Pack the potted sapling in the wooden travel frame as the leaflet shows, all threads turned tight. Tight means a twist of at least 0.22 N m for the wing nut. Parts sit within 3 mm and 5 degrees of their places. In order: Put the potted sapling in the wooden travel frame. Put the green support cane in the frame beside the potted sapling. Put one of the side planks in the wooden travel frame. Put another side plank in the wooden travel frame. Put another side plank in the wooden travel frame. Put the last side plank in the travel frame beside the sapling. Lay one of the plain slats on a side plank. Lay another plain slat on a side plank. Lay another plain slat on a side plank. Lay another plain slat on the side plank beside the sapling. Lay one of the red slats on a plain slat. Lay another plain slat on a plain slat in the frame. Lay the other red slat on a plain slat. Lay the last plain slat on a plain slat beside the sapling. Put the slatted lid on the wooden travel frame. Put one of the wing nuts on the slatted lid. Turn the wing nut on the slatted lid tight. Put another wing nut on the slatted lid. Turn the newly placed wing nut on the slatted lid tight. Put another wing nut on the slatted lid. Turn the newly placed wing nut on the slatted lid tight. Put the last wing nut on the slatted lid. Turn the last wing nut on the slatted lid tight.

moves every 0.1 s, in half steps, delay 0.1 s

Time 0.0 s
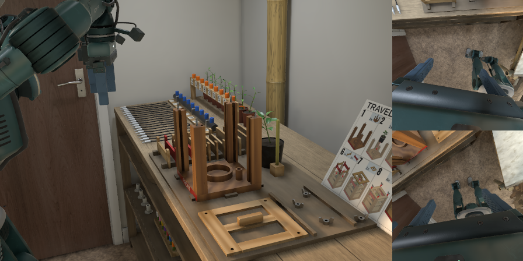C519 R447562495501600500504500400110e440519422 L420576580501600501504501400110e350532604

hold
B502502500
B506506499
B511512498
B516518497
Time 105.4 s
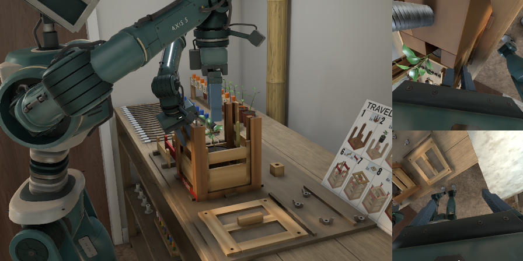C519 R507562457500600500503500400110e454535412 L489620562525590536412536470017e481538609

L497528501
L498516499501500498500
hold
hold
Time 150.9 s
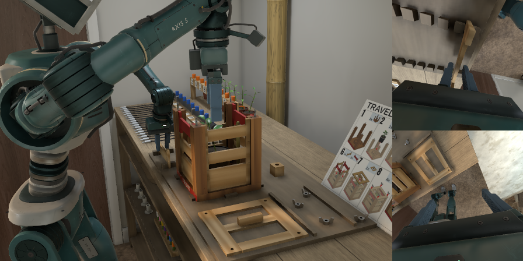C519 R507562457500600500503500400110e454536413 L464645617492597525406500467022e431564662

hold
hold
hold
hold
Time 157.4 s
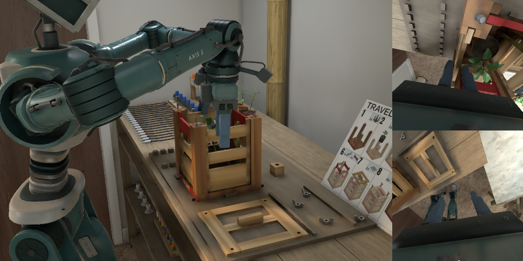C519 R512584467496600500507500400052e462541416 L501599589476597491531499405022e460545645

R522562542500490509500e539508535 L488464519
R520562541498490508500 L478474531501498498500
R518564540498490508500 L468476542503498495500
R518564540500488509500 L461474552504500491500e442496536
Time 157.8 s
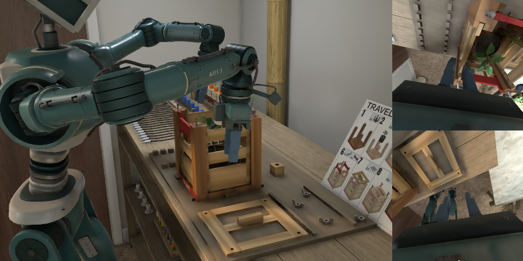C519 R517598476489599498514500401036e471544424 L497593595478597491532499405022e453544649

R521564539500488509500 L461472556504502488500
R521566539498488508500 L460474558504500487500
R521566539497488510500 L460474558505500485500
R520562541498490508500e535524555 L461474556505500485500
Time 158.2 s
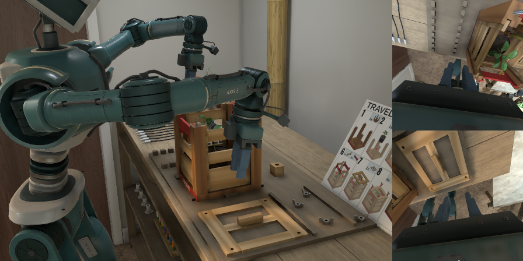C519 R522612484482598496523500403036e480551434 L488587608489599495532499405022e438546658

R520560541498490508500 L462474555506500487500
R522560542497492505500 L464476554505500489500
R523560540497492505500 L465478552504500491500
R523560540498494504500 L466478550504500493500
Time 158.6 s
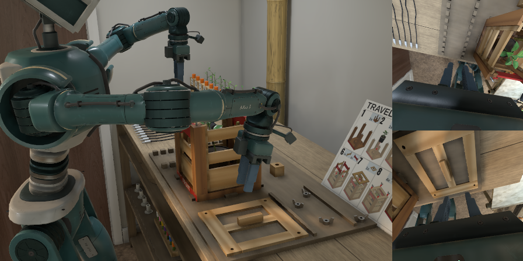C519 R527625493476597493530500405036e486558447 L480582620498600498532499405022e424552663

R520566537499496502500 L470482543
R516570530499498502500 L478486531501500498500
R509560518 L488492514
R505544507
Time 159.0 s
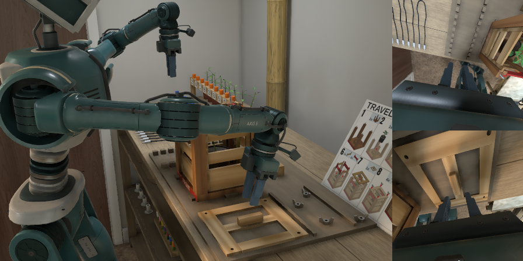C519 R530639500474596491532500405036e489567458 L475579627500600499532499405022e418555664

R502522501e501504507
hold
hold
R500500500
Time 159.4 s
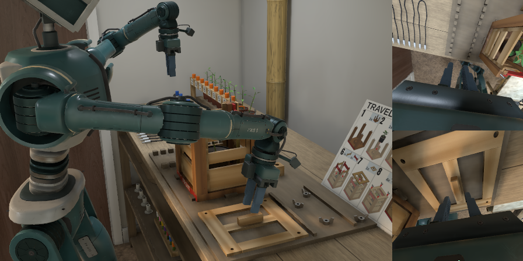C519 R530642500475596491532500405036e489568459 L475579627500600499532499405022e418555664

L500500500
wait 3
R501518498503498499500
R501536498
R499542497501500498500
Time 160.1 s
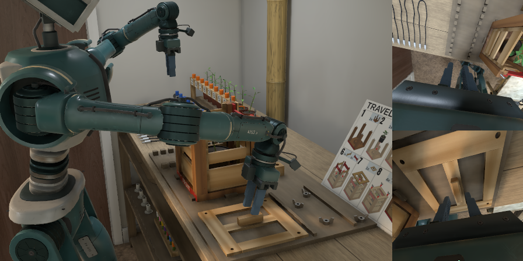C519 R531646500475597492532501405036e489570459 L475579627500600499532499405022e418555664

R500536500501500498464
R500524500
hold
hold
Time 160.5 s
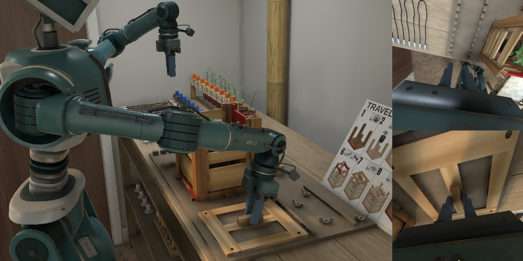C519 R531651500476597493532501405018e489573460 L475579627500600499532499405022e418555664

hold
hold
R500496500
R500480500
R500460500500502500500
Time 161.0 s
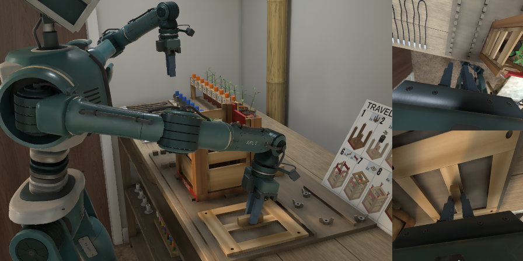C519 R531649500476597492532501405017e489572459 L475579627500600499532499405022e418555664

R499436502500512500500
R501414503500522500500e501454480
R501396503499530502500e499444479
R501390503499534502500e495440482
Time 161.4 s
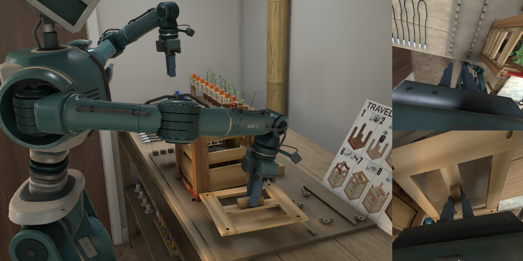C519 R531632500475597496518500402017e489563455 L475579627500600499532499405022e418555664

R502396505502532501500
R502410505500528500500
R504414506499530502500
R504414511499532502500
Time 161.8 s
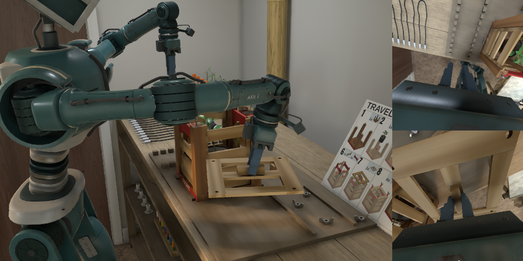C519 R531611501475597502494501400017e488553452 L475579627500600499532499405022e418555664

R504416515500534500500
R504420520500534500500e495456511
R502428532500534500500
R498436544500534500500
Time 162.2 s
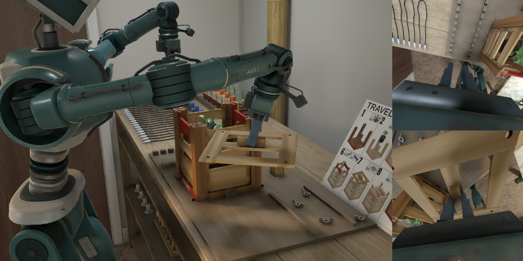C519 R532594506476597509469501405017e487544455 L475579627500600499532499405022e418555664

R492448556500534500500
R488458565500536500500
R483468570500536500500
R480476573502534501500
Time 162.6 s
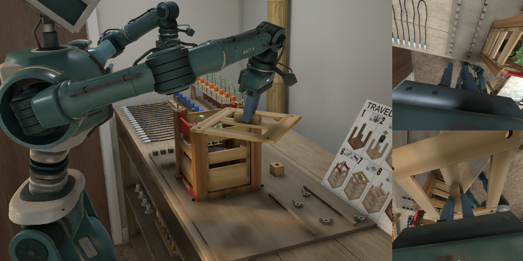C519 R529584519479597515445501417017e487540461 L475579627500600499532499405022e418555664

R476478575502534501500e497480530
R473482576500536500500e496478531
R473486576500534500500e497482534
R472488575500532500500e496484536
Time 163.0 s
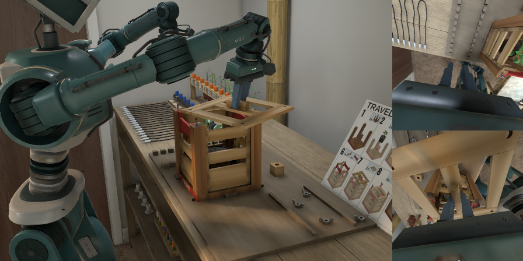C519 R524580536483596520425501434017e486536468 L475579627500600499532499405022e418555664

R473490573500532500500e495484538
R470494574500530500500e494486539
R468498573502526501500e493486541
R468502573502524501500e492490543
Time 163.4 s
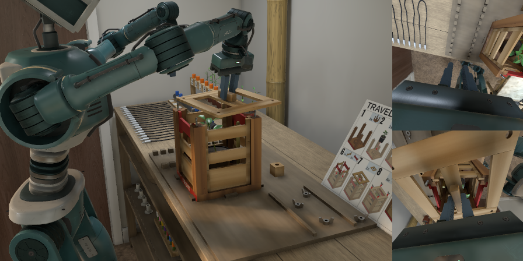C519 R518579553488596524412501452017e485533477 L475579627500600499532499405022e418555664

R470508570500524500500
R471516564500520500500
R480526544500514500500
R488528523500508500500
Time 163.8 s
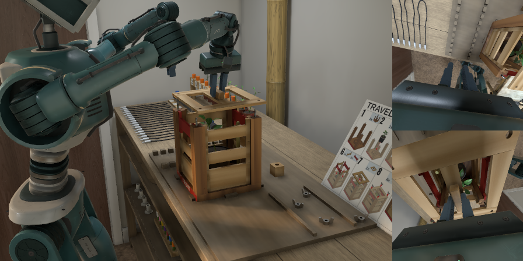C519 R513583566491596525406500466017e484533485 L475579627500600499532499405022e418555664

R496518509500504500500
hold
hold
R500498500
hold
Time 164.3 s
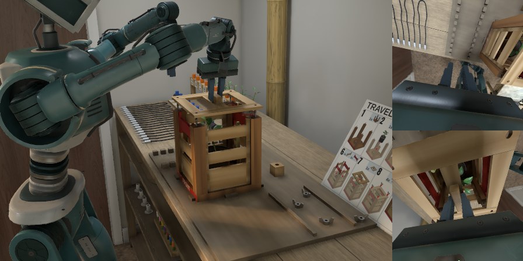C519 R512585567492596525405500467017e484534486 L475579627500600499532499405022e418555664

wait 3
R498502499501500498500
R498506499
R498508499
R500512500
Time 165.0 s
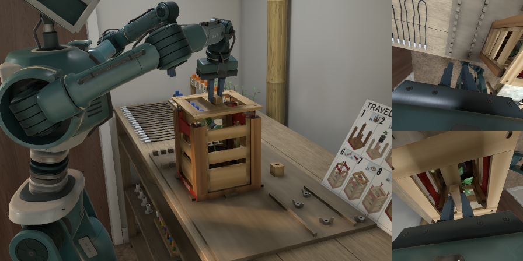C519 R512586567493596525405501467017e484534486 L475579627500600499532499405022e418555664

R500514500
R500512500
hold
hold
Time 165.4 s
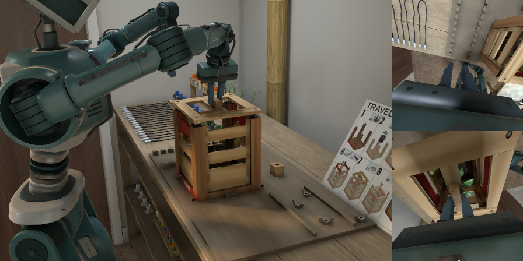C519 R512589567493596525405501467017e485535485 L475579627500600499532499405022e418555664

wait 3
R500500500
hold
hold
R500508500
R498518499
R498522499
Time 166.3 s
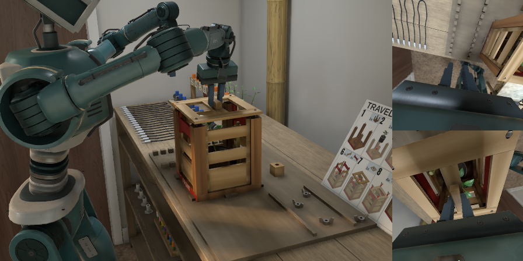C519 R512591567493596525405501467017e485536485 L475579627500600499532499405022e418555664

R500518500
R500510500
hold
hold
R500506500500500500513
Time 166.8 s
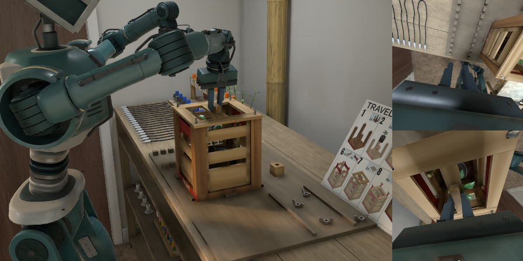C519 R512593567493596525405501467017e486537485 L475579627500600499532499405022e418555664

hold
hold
hold
R500490500
